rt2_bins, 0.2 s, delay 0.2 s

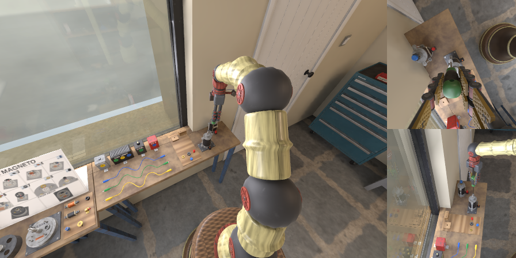R 661 -117 299, 0 0 -100, -98 19 0, 31. Camera 54 171 952, 63 -16 -76, -24 -97 0

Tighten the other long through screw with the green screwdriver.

0 129 128 128 128 128 133 220
